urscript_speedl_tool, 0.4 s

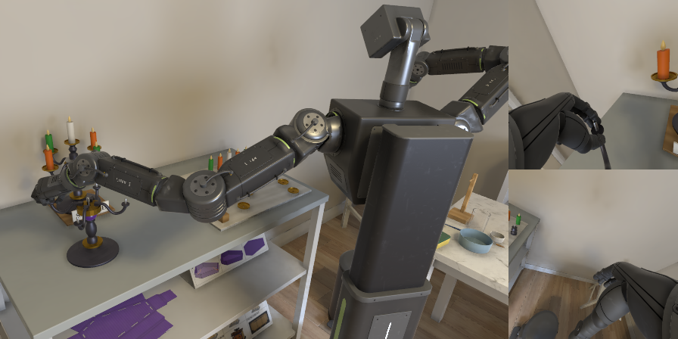R 558 359 1463, 0 100 0, -24 0 97, 81, tips 13 -10 103, 18 89 104, 3 90 105, -11 90 102, -24 88 86. L -493 552 910, -27 90 35, 95 19 25, 16, tips 13 -25 105, 20 -52 105, 5 -56 106, -9 -36 47, -18 -35 43. Base. Camera 1543, 4 42 91, 100 -9 0

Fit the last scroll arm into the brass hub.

speedl(in_tool([0.000, 0.000, 0.000, 0.00, 0.00, 0.00]), a=5) # right
rq_move(0) # right
set_thumb([0.000, 0.000, 0.000]) # right
set_index([0.000, 0.000, 0.000]) # right
set_middle([0.000, 0.000, 0.000]) # right
set_ring([0.000, 0.000, 0.000]) # right
set_little([0.000, 0.000, 0.000]) # right
speedl(in_tool([0.022, -0.010, -0.049, 0.00, 0.00, 0.00]), a=5) # left
rq_move(164) # left
set_thumb([0.000, 0.016, -0.002]) # left
set_index([0.000, -0.019, 0.000]) # left
set_middle([0.000, -0.014, -0.002]) # left
set_ring([0.001, 0.001, 0.004]) # left
set_little([-0.001, 0.001, 0.004]) # left
set_base([0.000, 0.000, 0.000])
